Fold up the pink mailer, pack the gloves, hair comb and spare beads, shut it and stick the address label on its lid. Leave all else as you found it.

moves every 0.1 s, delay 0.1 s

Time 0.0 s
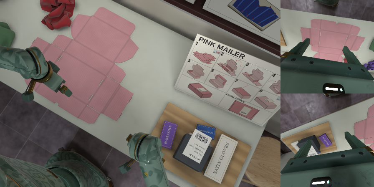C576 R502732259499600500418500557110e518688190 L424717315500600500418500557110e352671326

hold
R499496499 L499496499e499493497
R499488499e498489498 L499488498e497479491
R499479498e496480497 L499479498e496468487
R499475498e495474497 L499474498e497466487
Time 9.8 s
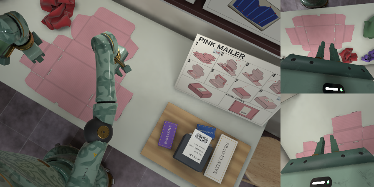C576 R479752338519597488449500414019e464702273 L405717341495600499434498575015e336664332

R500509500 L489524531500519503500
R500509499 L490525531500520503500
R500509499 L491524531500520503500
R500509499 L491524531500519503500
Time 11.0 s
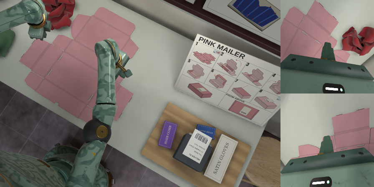C576 R480764338519597488449500414000e462707273 L395750380483598505515498599000e342695338

R500509499 L493533522500520502500
R500509500 L492535519500520503500
R500508500 L492533515500518502500
L495521508501512501500
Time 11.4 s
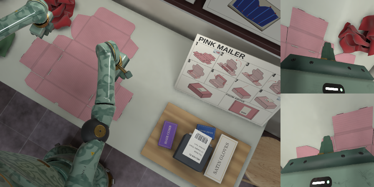C576 R480768338519597488449500414000e460708273 L391764390481598509542500591000e347704337

hold
R499499499 L501499500
L500499500
hold
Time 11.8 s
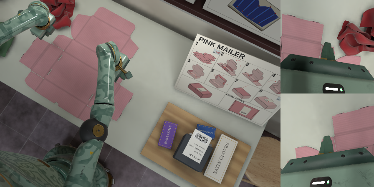C576 R479770338519597488449500414000e460709273 L390770392481597511551500586000e347707337

R500503500 L500503500
R502522498501500502500 L502519500499500498500
R503539496502500504500 L503536501498500496500
R504538497504500507500 L502535501496500494500
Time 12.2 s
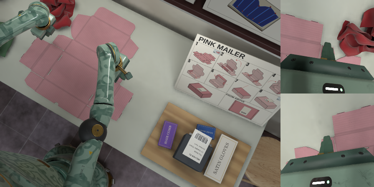C576 R479773338518598489449500414000e459709273 L390773392482598511551500586000e348709337

R501523501505500508500 L502521500495500492500
R497509502504500506500 L503508498497500493500
R495507502 L504506497
R493507504 L506506496
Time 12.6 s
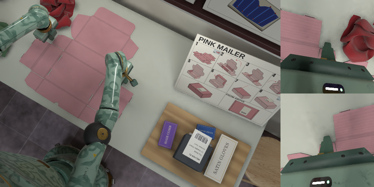C576 R481783337510599494449500414000e462714271 L391782392491599506551500586000e350714335

R491507504 L508506495
L508506495
R491507504
hold
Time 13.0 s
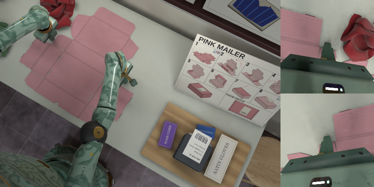C576 R480783337511599494449500414000e459713272 L391782392490599507551499586000e350714335

R491507504501500502500
hold
R492506504 L505505497
L505504497
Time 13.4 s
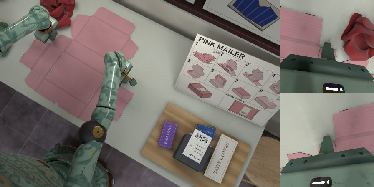C576 R480783338511599494449500414000e458713273 L392782392490599507551499586000e350714335

R493505504 L505503498
R493504504 L504502498
L503502499
hold
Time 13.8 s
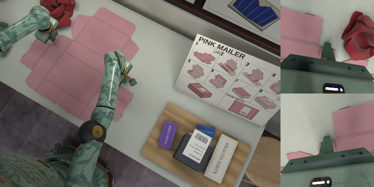C576 R480783338510599494449500414000e458712273 L392782391491599506551500586000e350714335

hold
R495502502e505504498 L503501499
R497500501e512507496 L504499497500500500500
R501500496e527514490 L509499492
